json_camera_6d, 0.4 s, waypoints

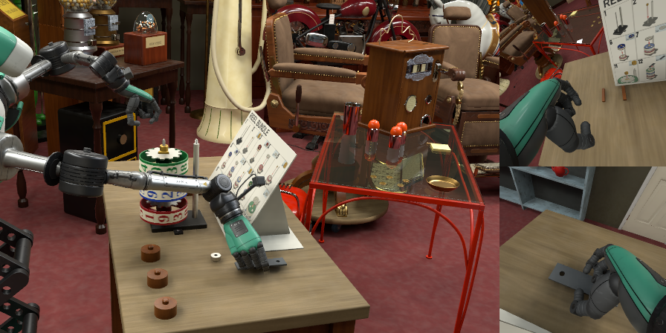R 34 243 1431, 37 82 44, 29 35 -89, 18, tips 17 22 108, 17 66 108, 6 44 68, -10 42 60, -21 41 55. L -319 -122 1778, 6 97 23, -75 20 -63, 18, tips 17 -23 107, 17 -70 108, 6 -43 74, -10 -41 66, -21 -39 59. Base. Camera 736, 5 -94 -35
{"right": {"position": [0.034, 0.243, 1.431], "rotation": [0.884, -0.455, 0.105, 0.285, 0.349, -0.893], "gripper": 0.018, "thumb": [0.017, 0.022, 0.108], "index": [0.017, 0.066, 0.108], "middle": [0.006, 0.044, 0.068], "ring": [-0.010, 0.042, 0.060], "little": [-0.021, 0.041, 0.055]}, "left": {"position": [-0.319, -0.122, 1.778], "rotation": [0.661, 0.131, -0.739, -0.747, 0.199, -0.634], "gripper": 0.018, "thumb": [0.017, -0.023, 0.107], "index": [0.017, -0.070, 0.108], "middle": [0.006, -0.043, 0.074], "ring": [-0.010, -0.041, 0.066], "little": [-0.021, -0.039, 0.059]}, "base": [0.000, 0.000, 0.000]}

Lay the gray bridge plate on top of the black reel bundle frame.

{"right": {"position": [0.007, 0.171, 1.409], "rotation": [0.884, -0.455, 0.105, 0.285, 0.348, -0.893], "gripper": 0.003, "thumb": [0.017, 0.031, 0.104], "index": [0.020, 0.054, 0.102], "middle": [0.006, 0.045, 0.063], "ring": [-0.010, 0.042, 0.057], "little": [-0.021, 0.042, 0.052]}, "left": {"position": [-0.320, -0.123, 1.778], "rotation": [0.661, 0.130, -0.739, -0.748, 0.200, -0.633], "gripper": 0.019, "thumb": [0.017, -0.023, 0.107], "index": [0.017, -0.071, 0.108], "middle": [0.006, -0.043, 0.074], "ring": [-0.010, -0.041, 0.066], "little": [-0.021, -0.039, 0.059]}, "base": [0.000, 0.000, 0.000]}
